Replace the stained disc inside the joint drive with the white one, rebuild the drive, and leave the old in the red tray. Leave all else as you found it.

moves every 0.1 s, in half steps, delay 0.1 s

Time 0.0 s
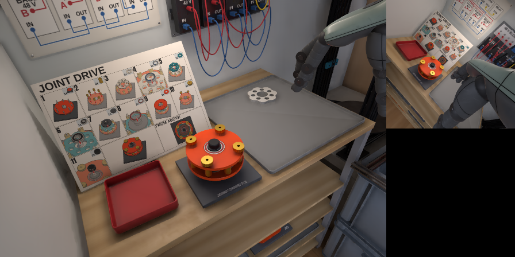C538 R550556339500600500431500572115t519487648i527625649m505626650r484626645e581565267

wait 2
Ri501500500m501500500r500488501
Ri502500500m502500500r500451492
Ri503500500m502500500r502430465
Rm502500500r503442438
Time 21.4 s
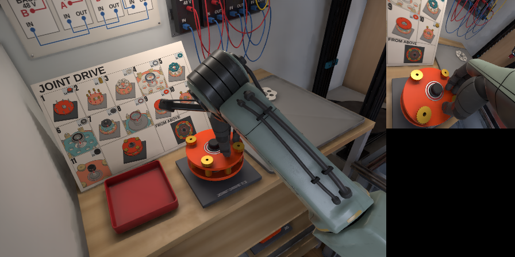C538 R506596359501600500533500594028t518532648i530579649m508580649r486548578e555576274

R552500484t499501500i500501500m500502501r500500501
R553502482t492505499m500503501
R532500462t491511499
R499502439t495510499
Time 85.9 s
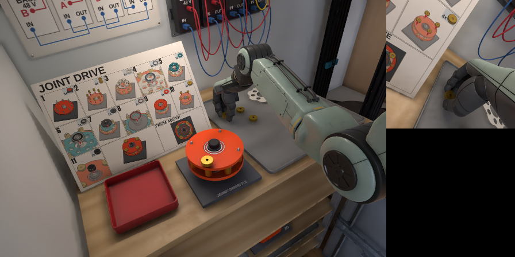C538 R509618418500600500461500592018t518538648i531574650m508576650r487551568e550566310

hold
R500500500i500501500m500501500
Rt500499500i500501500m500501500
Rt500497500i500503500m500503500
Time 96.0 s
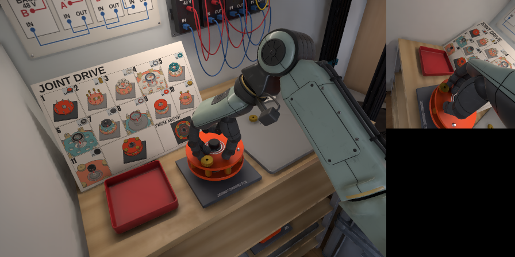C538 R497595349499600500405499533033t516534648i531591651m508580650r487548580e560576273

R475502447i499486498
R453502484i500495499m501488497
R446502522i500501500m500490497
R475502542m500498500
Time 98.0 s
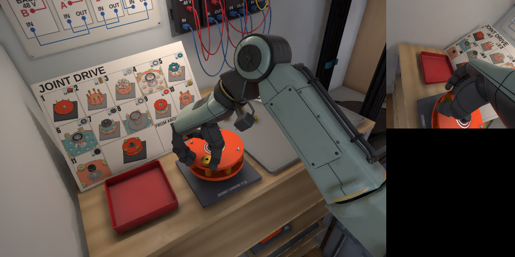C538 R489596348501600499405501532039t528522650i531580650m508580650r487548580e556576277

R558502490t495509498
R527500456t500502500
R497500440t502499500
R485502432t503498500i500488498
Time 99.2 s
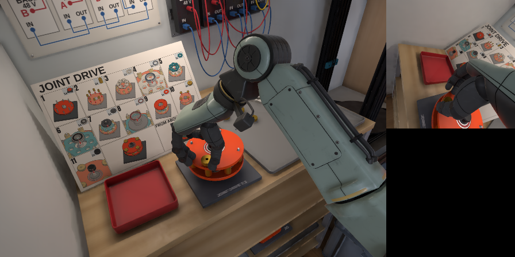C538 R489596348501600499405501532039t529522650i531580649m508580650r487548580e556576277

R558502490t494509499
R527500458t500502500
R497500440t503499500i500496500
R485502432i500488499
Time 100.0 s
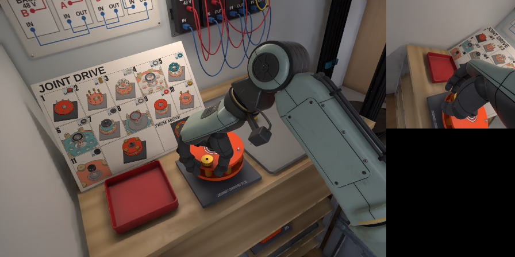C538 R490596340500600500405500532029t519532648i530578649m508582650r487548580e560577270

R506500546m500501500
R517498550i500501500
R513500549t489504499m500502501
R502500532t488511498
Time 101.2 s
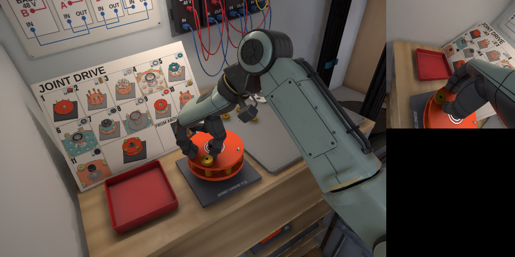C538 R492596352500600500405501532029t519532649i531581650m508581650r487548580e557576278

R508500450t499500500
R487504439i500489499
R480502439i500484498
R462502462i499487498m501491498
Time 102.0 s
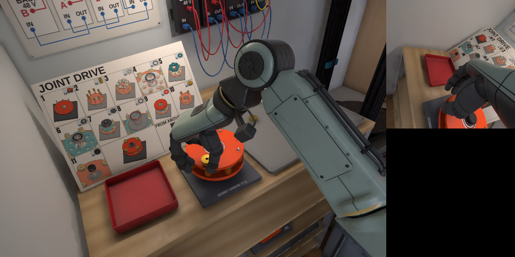C538 R487596343501600500405501532028t520531649i531578650m508579649r487548580e558576273

R517498550m500502501
R537498535t488508498
R560500510t490513497
R545502473t498505499
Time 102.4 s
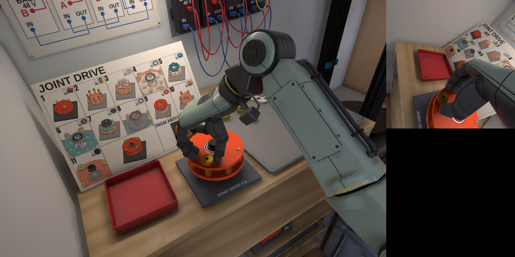C538 R492595351500600500405500532033t520529649i531580650m508581650r487548580e557576278

R509500448t501500500
R488502435t503498501i500492499
R483502437i500486499
R464504463i499488499m501491498
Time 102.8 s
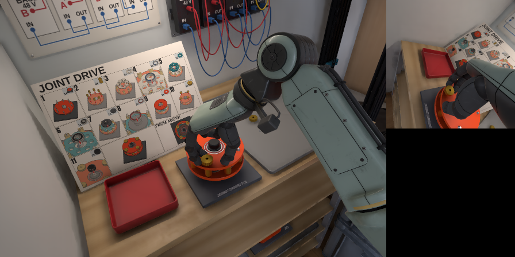C538 R495595344500600501406499533037t518533648i532588651m507589652r487548580e561577270

R443502506i500498500m500487497
R456500536i500502500
R493500546m500499500
R513500549i500502500m500502501
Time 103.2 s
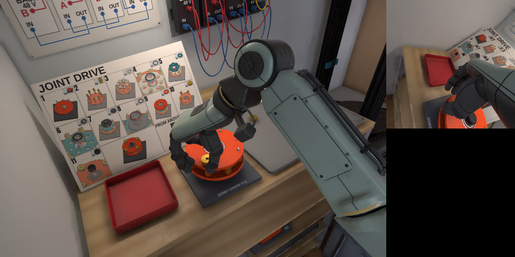C538 R487596343501600500405501532028t520531649i531579650m508579649r487548580e558576273

R517498550t493503499
R535498535t490510498
R559502505t495512498
R546502471t500503500
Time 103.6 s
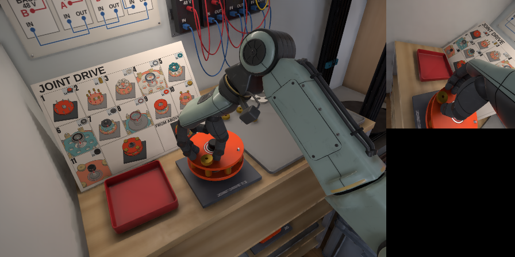C538 R492595352500600500405500532032t519530649i531581650m508580650r487548580e557576278

R510498446t502499501
R488500435i500492499
R482502439t501499500i499485498
R463504466i499490498m501490497
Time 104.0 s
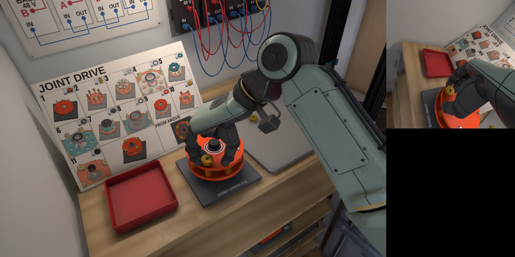C538 R495595344500600501405499533037t519532649i532586651m507590652r487548580e561577270

R442502508i500499499m500487496
R458500537i500502500m500495498
R493502546i500503501m500500501
R514500547m500502501
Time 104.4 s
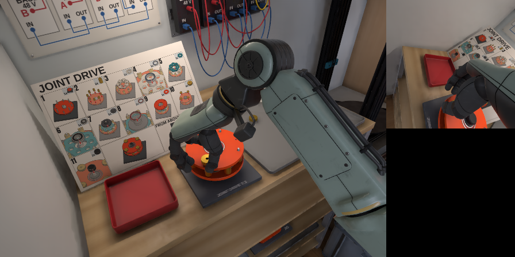C538 R487595343501600500405501532028t520532649i531579649m508579649r487548580e558576273

R515498549t493503499
R516498522t489509498
R518502479t495512498
R513502466502518501500t498508499
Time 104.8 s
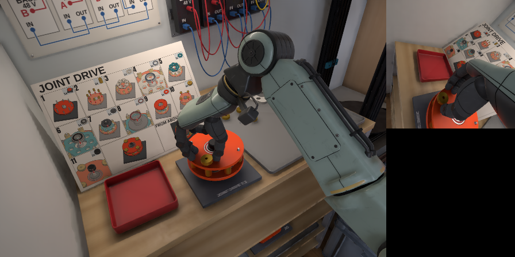C538 R490595350500600499405500532033t518528649i531581650m508580650r487548580e556576278

R506498481502540501500t500505499
R502498494500534500500t501503500
Rt502501500
Rt503498501
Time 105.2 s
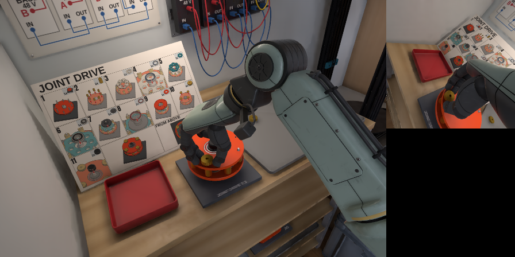C538 R492595346500600500413500550026t516535648i531581650m508580650r487548580e561577270

R500500500500500500500i500498500m500499500
Ri500495500m500496500
Ri500494500m500495500
Ri500494500m500495500
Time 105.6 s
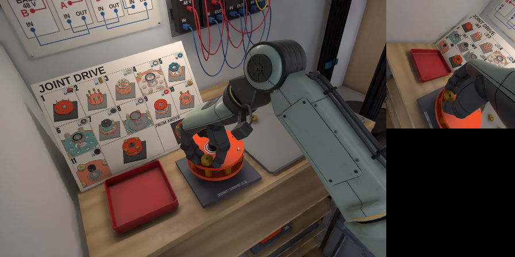C538 R492595346500600500414500551027t519533649i531578650m508579650r487548580e561577269

Ri500494500m500498500
Rt501506499i500497499m500498499r500500499
Rt502518495i499492497m500493497r500500497
Rt503529490i498487494m499488494r500500496
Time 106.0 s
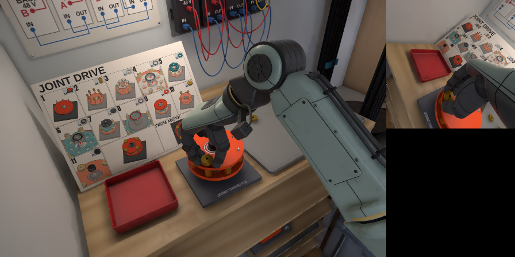C538 R492595346500600500414500551022t519534649i531573651m508576650r487548580e561577269

R500500500t503529489i497485494m499486493r500500496
R500498500500498500500t502521494i498489496m499490496r500500496
R500496500500494500500t502519494i498490497r500500497
R499496502500482500500r500500497
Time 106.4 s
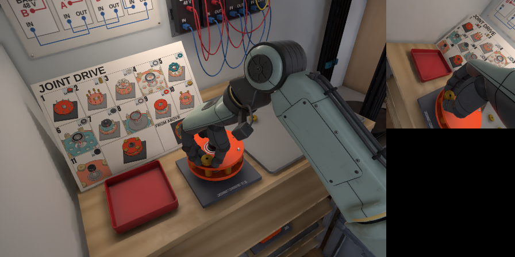C538 R492596346500600500413500550018t519537648i531573649m508575649r487548575e561577269

R499496502500468500500r500501497
R500496500500462500500t502522493i498489496r500501497
R500494500500462500500t501525491i497487495m500490495r500501497
R500494500500462500500t500528490i497485495m500489495
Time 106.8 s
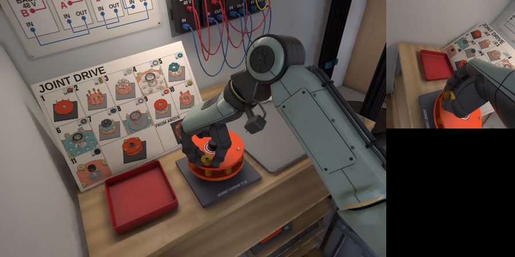C538 R492595346500600500405500531018t521537648i531573650m507574649r487549571e559576274

R500498500500462500500t501529489i497485494m500488494r500501498
R500498500498462499500r500502499
R500494500498462499500
R500490500500466500500
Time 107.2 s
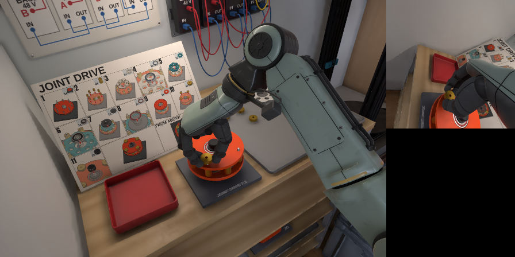C538 R492594346500600500400500502017t520537648i531573649m507574649r487551568e556575281

R500488500500472500500
R500490500498482499500t501527490i498486495m500488495r500500499
R500496500t500524492i498487496m500489496
Rt500519494i498490497m501492497
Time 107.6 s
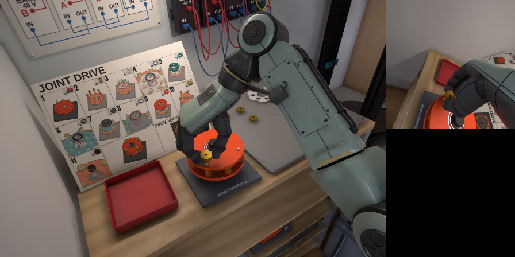C538 R492592346500600500402500481017t520537648i531573649m507574649r487552568e553574287

hold
Rt500518495
R500494500t500514496i498492497m500493497
R501486503t500513497i499493498
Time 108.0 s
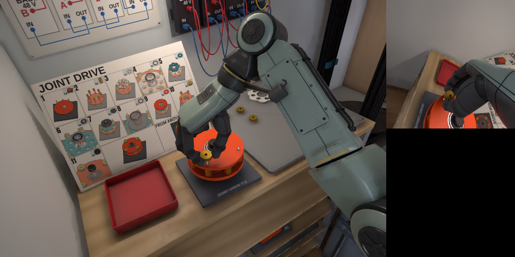C538 R492592346500600500402500481018t519537648i531573650m508575649r487551567e553574288

R509482522500506500500t501512497i499494498m500494498
R520482547500516500500t501511497i499495498m500495498
R530488569500522500500t501510497i499495499
R537496586500524500500i499496499m500496498
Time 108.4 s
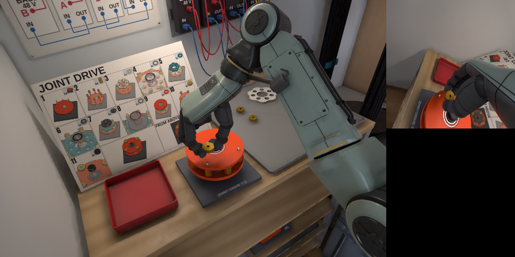C538 R494589351500600500401500487019t518536648i531573649m508575649r487551567e552573291

R539500591500524500500i499495499m500495498
R540500589503524499500t501511497i499494498
R538500589503524499500t501513497i499493498m499494498
R538502589503526499500m499493498
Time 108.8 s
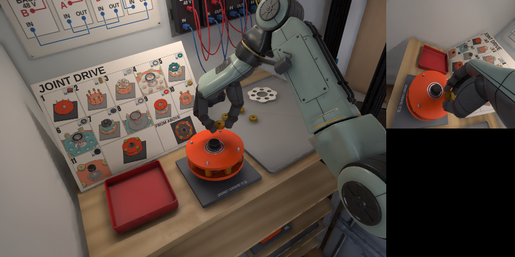C538 R503588370500600499400500505019t519536648i531573650m508575649r487551567e553570301

R538512589503526499500
R535528584502526501500m500493497
R532546576502528501500
R528562566503528499500
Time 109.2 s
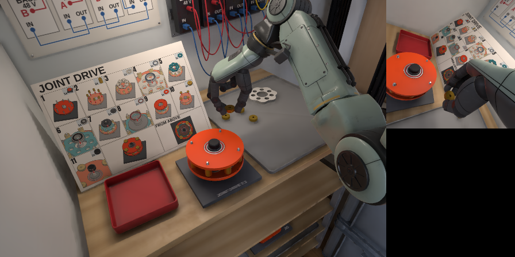C538 R511592390500600499403500524019t519536648i531573650m508575650r487551567e555567310

R524574554503526499500
R519580544503524499500
R513572530503520499500
R506556513503516499500
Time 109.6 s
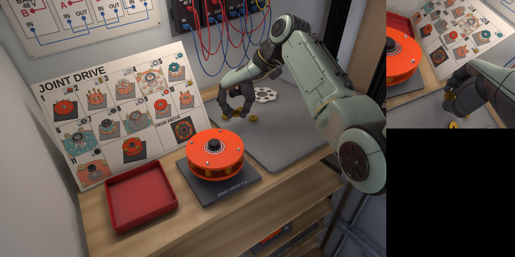C538 R516607403500600499410501543019t519536648i531573650m508575649r487551567e557566311

R501540503503510499500
R498526499
R499516497502500501500t501511497i498495498m500495498
R498512499t501507498i499497499m500497499
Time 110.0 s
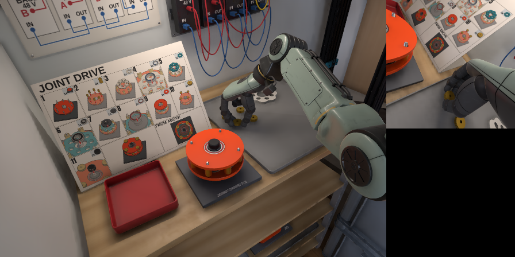C538 R517616405501600499413501550019t519536648i531573650m508575649r487551567e557567310

Rt500503499i500499499m500499499
Rt499500500i501500500m500499500
R501500498t500499500m500501500
Ri500501500
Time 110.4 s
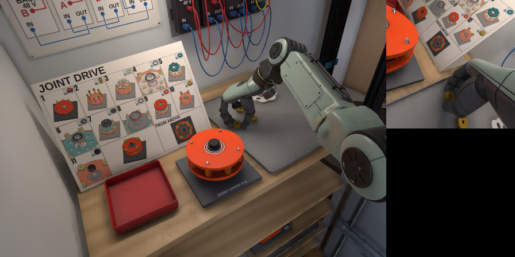C538 R517618405500600500413500550021t519535648i532574650m508576649r487551567e557567309

Rm500501500
Rt500498500i499503500m500502500
Rt500494500i500507500m500506500r500499502
Rt500492500i500509500m500507500r500498506
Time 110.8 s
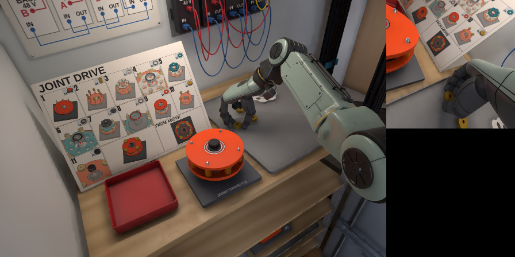C538 R517618405500600500413500550024t519534648i531575650m508577650r487551567e557567309

Rt501495500i500507500r500499508
Rr500499507
Rm500501500r500499506
Rr500499504
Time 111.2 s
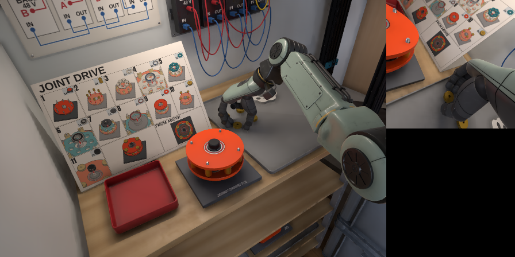C538 R517618405500600500413500550038t519527649i531584650m508584650r487550575e557567309

Rr500499503
Rt500501500
hold
hold
R500492500
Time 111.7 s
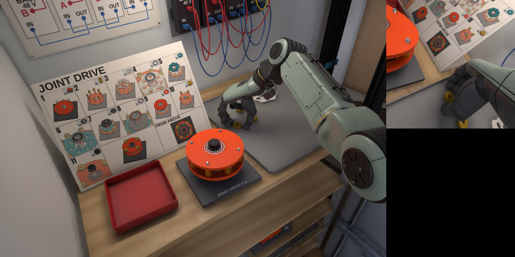C538 R517618405500600500413500550038t519527649i531585650m508585650r487548580e557567309

R500484500
R500476500
R500470500
R500474500
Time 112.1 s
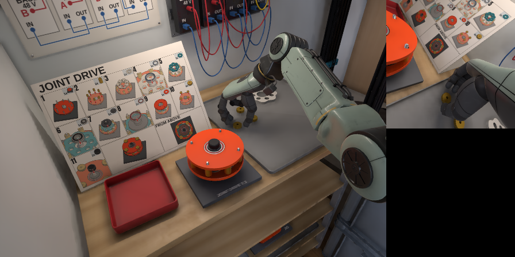C538 R517614405500600500413500550038t520528649i531585650m508585650r487548580e557567309

R500482500
R499480502
R498470499
R495452490500502500500
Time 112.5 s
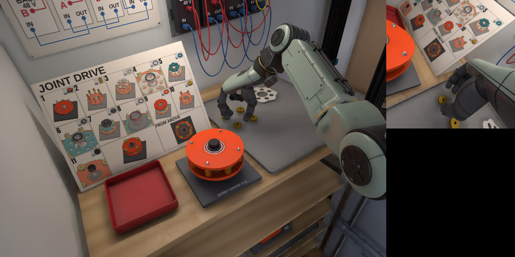C538 R517609405500600500413500550038t520528649i531585650m508585650r487548580e557566310

R489434477500504500500
R481422462500508500500
R475422447500508500500
R467446428498508499500
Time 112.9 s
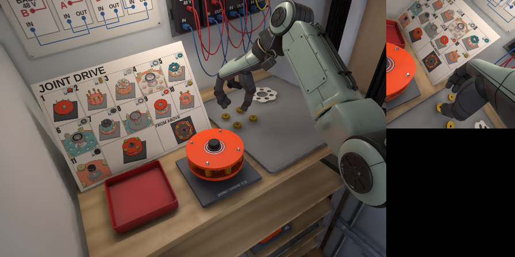C538 R514594398500600501416500554038t519528649i531585650m508585650r487548580e556567308

R460474413498508499500
R454494404498508499500
R452502404498508499500
R454506404497506501500
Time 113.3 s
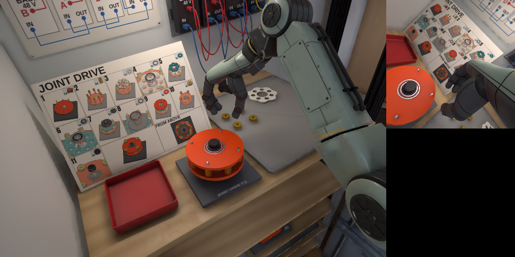C538 R505588379501600501419500559038t519528649i531585650m508585650r487548580e554572295

R457506408497506501500
R466504425500506500500
R476502446500504500500
R486502472
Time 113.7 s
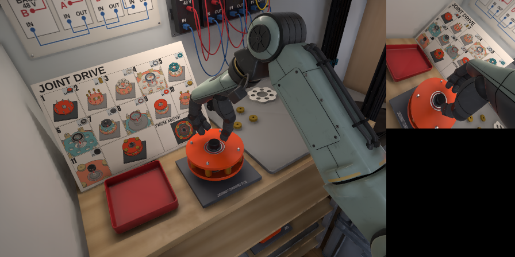C538 R497589361501600501422500563038t519528649i531585650m508585650r487548580e556575280

hold
R499500502
hold
Ri500501500
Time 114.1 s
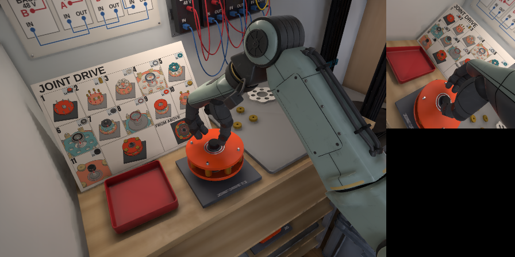C538 R495589359500600500422500563038t519528649i531585650m508585650r487548580e556576278

Rt500491501i500512500m500505500r500500501
Rt499468501i499536496m500524499r499501515
Rt500445490i498551487m499544493r497529547
Rt499444479i496553478m498556482r495582549
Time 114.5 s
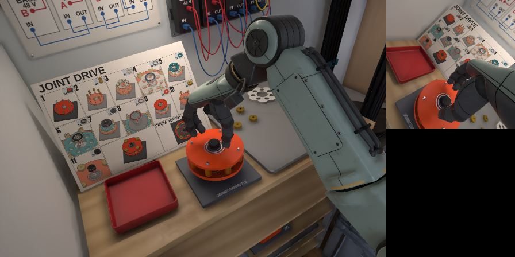C538 R495589359500600500422500563080t519506651i531610648m508601650r486548591e556576278

Rt498462478m498546479r497601523
Rt500482485i498517488r500573495
Rt502492492m499510493r502526491
Rt502498497r501510494
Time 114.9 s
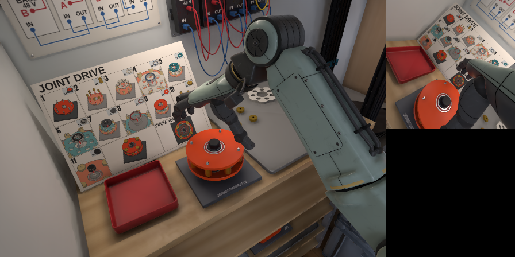C538 R495589359500600500422500563115t518457627i527654627m506655628r483649627e556576278

hold
R500504500t500502501i500499502m500497502r500501501
R500522500t500506504i500495505m500494505r500496504
R500540500i500495505r500495505
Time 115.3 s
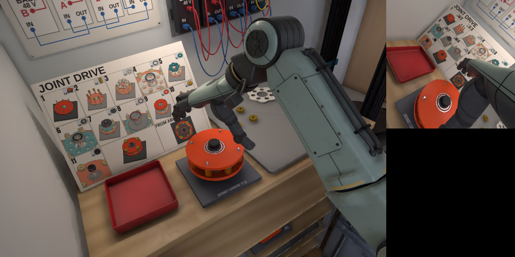C538 R495590359500600500422500563115t519457627i527655627m505654629r484654625e556576278

R501546498t500505505i500494505m500495505r500495505
R501542498t500503505i500495504m500495504r500495504
R500532500t500503505i500496504
R500520500t500502502i500499500m500499500
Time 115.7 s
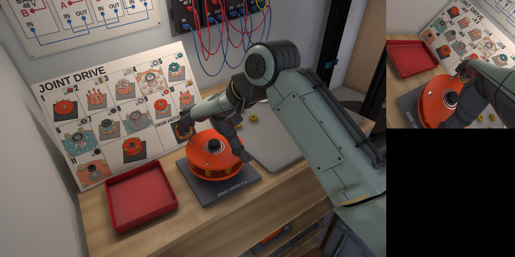C538 R495600359500600500422500563115t519464633i527647633m505647635r484647631e558576274

R500510500t500505502i500497501m500499500
Rt500501501i500499501m500500501
Rt500502501i500499502m500500501
Rt500497499i500502500r500500501
Rt500502501i500498502m500496503r500496504
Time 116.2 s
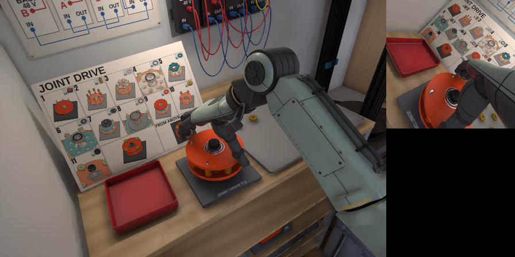C538 R495602359500600500422500563115t519467636i527645636m505646636r484646631e559576273

Ri500495504m500495504
Rt500503502i500494505m500495504r500495504
Ri500494504m500495504r500495504
Ri500494504m500495503r500495504
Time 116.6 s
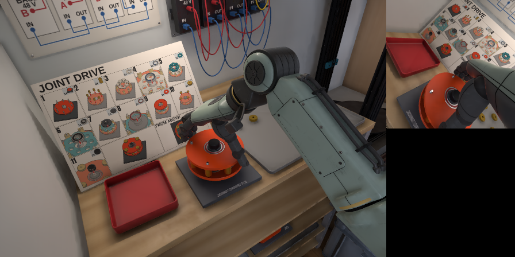C538 R495602359500600500422500563115t520470637i527640640m505641640r484641636e559576273

Rt500502501i500494504m500495504r500494504
Rt500504501i500495503m500495503r500494504
Rt500505502i500495503m500496503r500494503
Rt500505503i501500500m500495503r500494503
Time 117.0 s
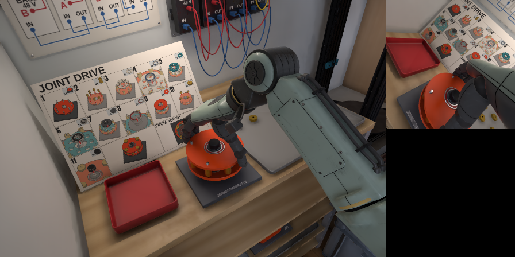C538 R495601359500600500422500563115t520473639i527634644m505635644r484634641e559576273

Rt500503502i500499500m500499500
Rt500505502i500495502m500498500
Rt500511503i500490503m500495500
Rt500515504i500488504m500493501r500497501
hold
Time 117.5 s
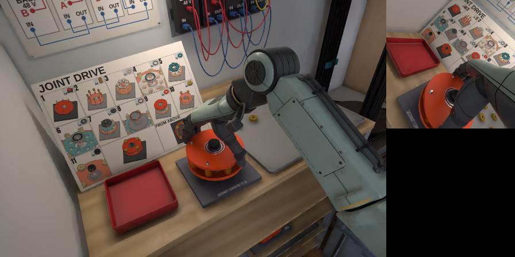C538 R495601359500600500422500563115t520477641i527634644m505635645r484630643e559576273

Rt499512503i499488504r500496501
hold
Rt498511503m500492501
hold
R500500500
R500494500
R500488500
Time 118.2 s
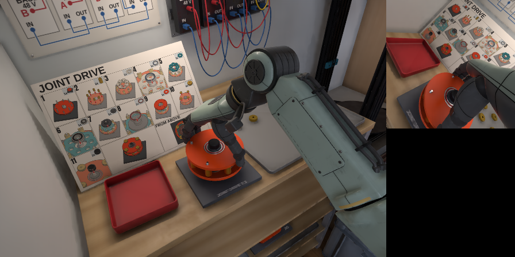C538 R496601359501600500422500563115t520478642i527634644m505635645r483630643e559576273

R500478500
R500470500
R500464500t497510502i499487504r501497501
R503462505
